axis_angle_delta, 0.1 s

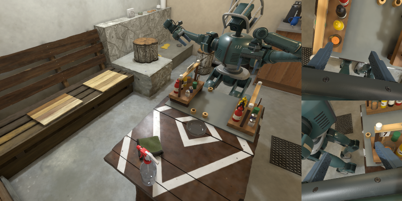R 325 -257 340, -25 79 -57, 95 30 0, 92. L 385 232 301, 25 5 -97, 18 -98 -1, 75. Base. Camera 1406 485 784, -52 -58 -63, -73 68 -3

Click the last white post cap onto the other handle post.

right position: 0.0 0.0 0.0
left position: -2.9 -2.2 0.9; rotation: 0.24 -0.97 0.00 2.0
base: 0.0 0.0 0.0
